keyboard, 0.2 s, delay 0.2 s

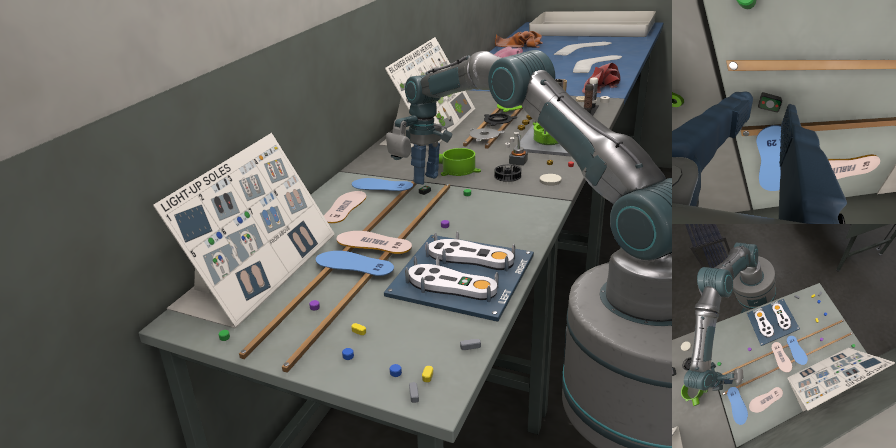R 159 746 1663, -8 99 -8, -72 -12 -69, 40. Base. Camera 1594, -5 46 89, 99 10 0

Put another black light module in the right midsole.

> d1
